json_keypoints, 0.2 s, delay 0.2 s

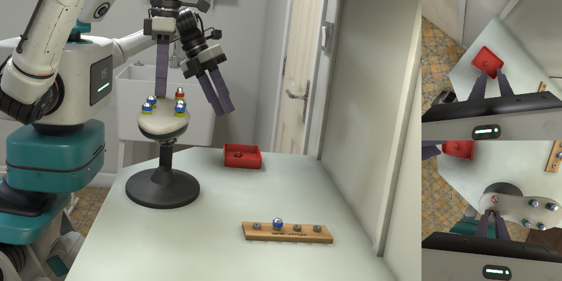R 294 -48 219, 0 0 -100, 10 -99 0, 17. L 441 158 140, 50 -11 -86, 65 -61 45, 30. Base. Camera 461 -1227 450, -3 96 -28, 100 6 8
{"right": {"points": [294.4, -48.4, 339.2, 292.1, -30.0, 219.2, 295.8, -66.5, 219.1]}, "left": {"points": [381.4, 170.4, 243.3, 457.5, 142.4, 151.4, 424.8, 172.7, 128.7]}, "base": [0.0, 0.0, 0.000]}

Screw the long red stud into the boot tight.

{"right": {"points": [295.2, -47.5, 339.2, 295.0, -37.6, 219.2, 294.3, -57.6, 219.2]}, "left": {"points": [381.9, 171.0, 243.2, 457.8, 142.9, 151.1, 425.1, 173.3, 128.5]}, "base": [-0.1, 0.1, 0.000]}
